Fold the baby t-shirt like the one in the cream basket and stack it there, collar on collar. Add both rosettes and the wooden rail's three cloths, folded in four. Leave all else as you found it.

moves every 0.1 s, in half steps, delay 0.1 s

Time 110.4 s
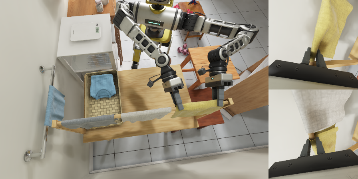C567 R552637283532533411496594533018e490616389 L594638287498534406496594534018e650632383

R500498510 L498494514500500500496
R500498512 L498496514500500500508
R500498512 L498496514
R500498512 L498496514
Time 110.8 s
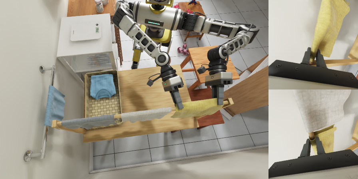C567 R552637285532533411496594533018e489615390 L593637289498534406496594534018e651632384

R500498510 L498496512
R498498510 L498496512
R499500508502500500497 L498496512
R499498506 L498496510
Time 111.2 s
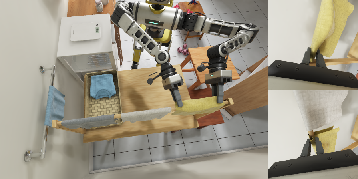C567 R552637287532533411496594534016e488613391 L593637291498534406496594534017e651632384

R499496506500500500500 L499498506500500500497
R499496506 L499498506
L501498504500500500497
R500500500500500500497 L502500502
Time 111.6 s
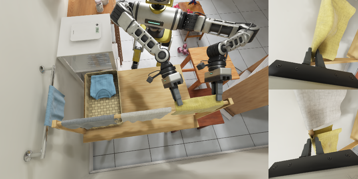C567 R551636288532533411496594534014e488612391 L593636293498534406496594534010e652632385

L500502500500500500497
R500500500500500500497
L500502500502500500497
R500500500500500500497 L500500500
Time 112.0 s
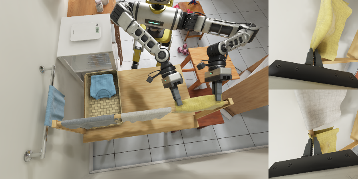C567 R551636288532533411496594534006e488612391 L593636293498534406496594534003e652632385

L500500498500500500500
hold
L500500500
L500500500500500500508
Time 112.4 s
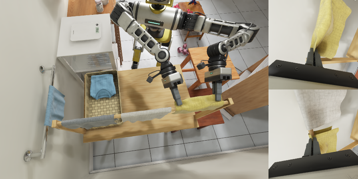C567 R551636288532533411496594534003e488612391 L593636293498534406496594534003e652632385

R500502500500500500508
hold
R500500500
hold
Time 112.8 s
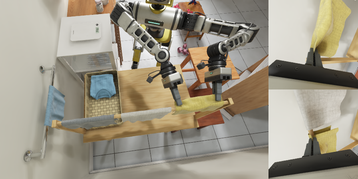C567 R551636288532533411496594534003e488612391 L593636293498534406496594534003e652632385

hold
hold
hold
hold
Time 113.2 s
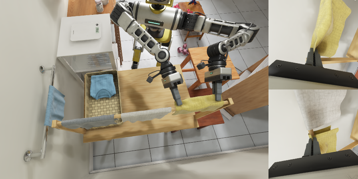C567 R551636288532533411496594534003e488612392 L593636293498534406496594534003e652632385

hold
hold
hold
hold
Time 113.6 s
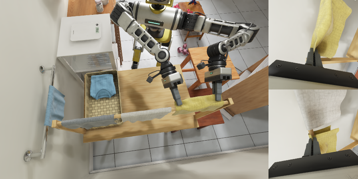C567 R551636288532533411496594534003e488612392 L593636293498534406496594534003e652632385

hold
R496488510504500501504 L498490510504500501504
R492476521510502502500 L494476521510500502500
R488462534516502503500 L490462535516502503500
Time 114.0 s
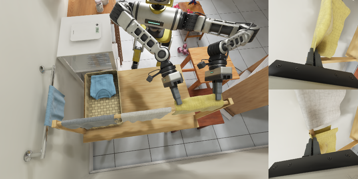C567 R551634289531535412496593536003e487611392 L593635294498536407496593536003e652632385

R484456544522504504500 L486456544522502502500e489464504
R476454555524508504500 L479454549524506502500e487460504
R469456560524512504500 L473458548522510502500e486464502
R467466561522516504500 L468466545522512502500
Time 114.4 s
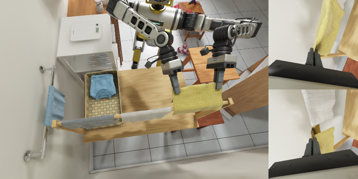C567 R547625299526549417495587550003e483605396 L589625304494550414495586550003e650626386

R465476561522516504500 L464476540522512500500
R461488560520520501500 L462488532520516500500
R461500558518524501500 L461500526517520497500
R462510554516526501500 L460510521515522497500
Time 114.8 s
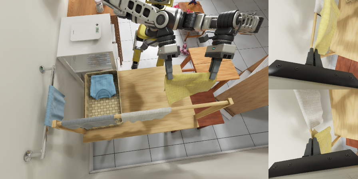C567 R539621313514562423502578562003e479597403 L581621312485562423502578563003e646620385

R462514554516528499500 L458512519513524496500
R460516554514528498500e496474534 L454516516513524496500
R462518554514528500500 L455518514513524496500
R462520552514528500500 L453520514515524497500e482490489
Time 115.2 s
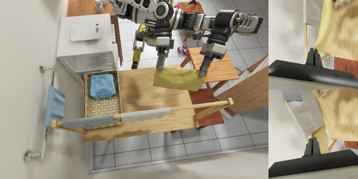C567 R530624324499570428515571569003e477592410 L572624316475570434516571569003e643618383

R463522550514528498500 L451522514515526497500
R463524548514528498500 L451522512513526496500
R465524547514528498500 L451524512511524494500
R468526545513528496500 L450528509509524493500
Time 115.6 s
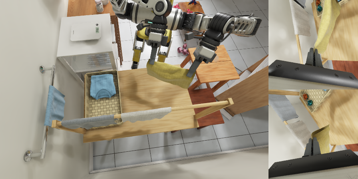C567 R522629335486577438531563571003e475588416 L561629319465577447531563571003e639617379

R468530543509530493500 L448530509507526493500
R466534541509530493500 L448534509506528491500
R466538541509530493500 L444538508506528491500e467496478
R468542541509530493500 L442542506506528491500
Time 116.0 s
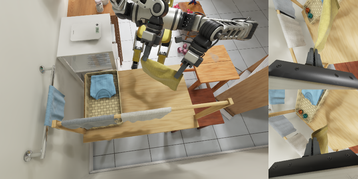C567 R515635345477582448549557567003e473587419 L550636321461582458549557567003e633616374

R470546542509530493500 L442546506504528490500
R471550538507528493500e494494509 L440550506503528492500
R473552536507528493500e493496505 L442550506505526493500
R476552534509530493500e484510489 L444552506506526491500
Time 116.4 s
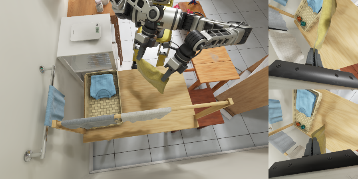C567 R509646353470586458565550557003e471586422 L537646322459586470565551557003e624617368

R478554533509530493500e481516480 L444554504506526491500
R481554529507530493500 L446556505506528491500
R485554528507528493500 L450554507504528490500
R490556525505528493500 L452554506501526492500
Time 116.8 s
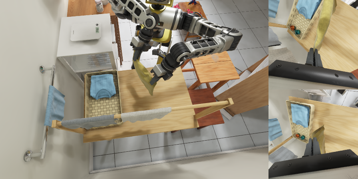C567 R504657360467590470579544544003e468588419 L525657323460590482579543544003e614620362

R493556519503526494500 L454556506501524494500
R493558517503526494500 L456560507499524494500e456520484
R495562517503526494500 L458562507499526494500e456520486
R495564517501526492500 L459562505499526492500
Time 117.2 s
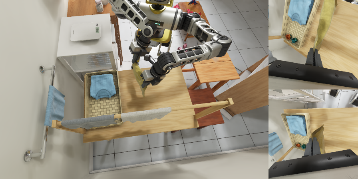C567 R502670364466592480588539528003e469589416 L515670325463592489588539528003e604625357

R496560513501524494500 L461562505499524494500
R496550511503520494500 L469550505499520496500
R498536510501516496500 L479536504501514496500
R499518506500508498500 L487518502
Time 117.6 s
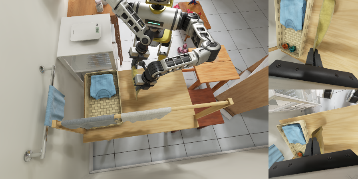C567 R502682367467593487593535514003e470592411 L508682325465594495593535513003e595631355

hold
L500498498498500500500
hold
R500500500
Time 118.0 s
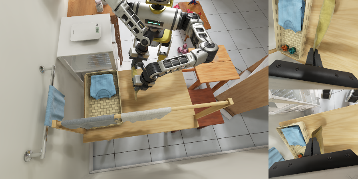C567 R501683368467594487593534512003e470593410 L507683326466594496593534511003e592632354

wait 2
R502508500 L502510500
R504518501 L504520501500500502500
R504530501500500502500 L504532501
R506536501 L506536501e511512498
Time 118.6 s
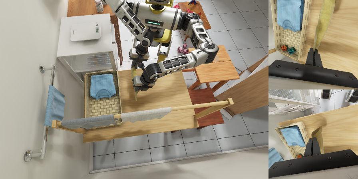C567 R502686368467593487593535512003e471594409 L507686326466594495593535511003e593633354

R514536502500500502500 L514534502500500502500e517512497
R522530502 L522528504e527510499
R532524504 L532526504e534506502
R538522505 L536524504
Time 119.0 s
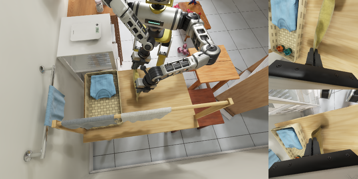C567 R505693368465593487593536512003e476596405 L511693326464593495593536512003e597636353

R538522505 L538522505
R536524504501500496500e535510488 L536524504501500496500
R534526504e531510487 L534526504
R532528504499500496500e525516484 L532528506501500496500
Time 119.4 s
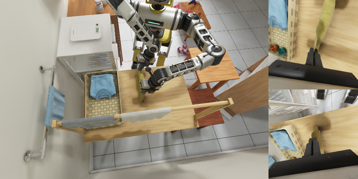C567 R513698369467593487593535512003e483598402 L519698327466594495593535512003e604638354

R532528504e514524478 L532530504501500496500
R530528503501500496500e507532473 L532530504
R530530503e501538470 L530530503501500496500
R528532505501500496500e499542469 L528532503
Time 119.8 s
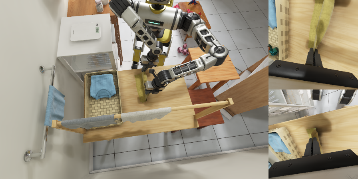C567 R520704370469594488594533512003e487603397 L526705328468595496594533512003e609640355

R526534504e499542471 L526532503501502496500
R526532503499500496500e501544472 L526532504
R528534503501500496500e501546474 L526534504501500496500
R528534503501500496500e502544476 L528534503
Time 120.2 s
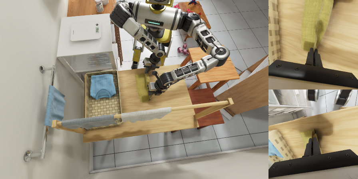C567 R526711371471595487595530512003e487612391 L531712329470595496595530511003e613642355

R528532503501500496500e504548476 L528532503501500496500
R526530503e502548478 L528530503
R522526502500500498500e503540484 L522526502500500498500
R516518503498500498500e502528490 L516518501500500498500
